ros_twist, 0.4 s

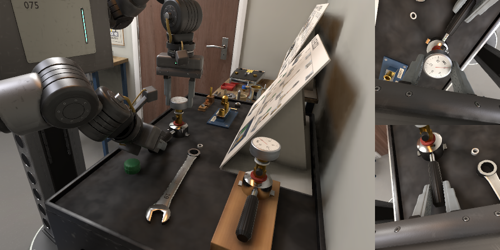R 499 -10 17, -6 74 -67, 100 8 0, 22. L 491 91 97, 0 0 -100, -90 -43 0, 49. Camera 845 -392 337, -49 74 -46, 82 57 4

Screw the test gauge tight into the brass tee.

right_twist: {linear: {x: 0.000, y: 0.000, z: 0.000}, angular: {x: 0.00, y: 0.00, z: 0.00}}
right_gripper: {position: 0.010}
left_twist: {linear: {x: 0.000, y: 0.000, z: 0.000}, angular: {x: 0.01, y: 0.01, z: -1.83}}
left_gripper: {position: 0.041}
